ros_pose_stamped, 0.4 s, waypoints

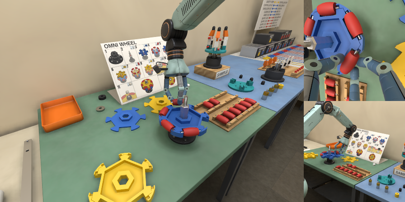R 454 -51 95, -34 26 -90, 69 -58 -43, 21, tips 0 -30 148, 11 7 147, -11 7 147. Base. Camera 183 350 376, 62 -60 -51, -71 -71 -2
pose: {position: {x: 0.4544, y: -0.0509, z: 0.0948}, orientation: {x: -0.885, y: -0.412, z: 0.100, w: 0.196}}
gripper: {position: 0.0210}
thumb: {thumb_x: 0.0000, thumb_y: -0.0297, thumb_z: 0.1480}
index: {index_x: 0.0111, index_y: 0.0066, index_z: 0.1470}
middle: {middle_x: -0.0109, middle_y: 0.0069, middle_z: 0.1474}
base: {forward: 0.0000, left: 0.0000, turn_left: 0.000}

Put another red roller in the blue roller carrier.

pose: {position: {x: 0.4537, y: -0.0514, z: 0.0830}, orientation: {x: -0.885, y: -0.411, z: 0.101, w: 0.194}}
gripper: {position: 0.0071}
thumb: {thumb_x: 0.0000, thumb_y: -0.0226, thumb_z: 0.1460}
index: {index_x: 0.0086, index_y: 0.0021, index_z: 0.1450}
middle: {middle_x: -0.0086, middle_y: 0.0037, middle_z: 0.1461}
base: {forward: 0.0002, left: 0.0001, turn_left: 0.000}
